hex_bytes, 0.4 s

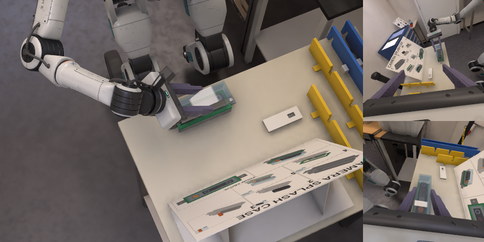R 66 1272 567, 66 68 31, 42 0 -91, 47. L 388 1042 699, -57 54 -62, -54 32 78, 128. Base. Camera 1359, 1 93 37, 100 -1 0

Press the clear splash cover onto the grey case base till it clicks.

74E8018AB800800800B52800800800800800800000800800800
